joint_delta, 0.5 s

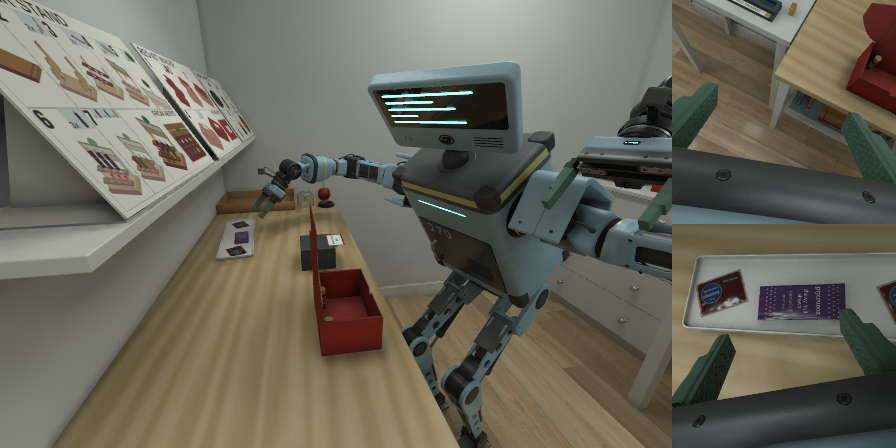R joints 138 91 -100 100 -98 52 12, 557 -566 112, 69 0 -73, 0 -100 0, 93. L joints 58 88 55 140 -66 111 50, 285 375 338, 74 0 -67, -5 -100 -5, 110. Torso joints 302. Base. Camera 812 566 478, -44 -83 -35, -88 47 -1

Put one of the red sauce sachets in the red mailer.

R460432491189738468156500 L480498518502499500500500 T501 B500500500
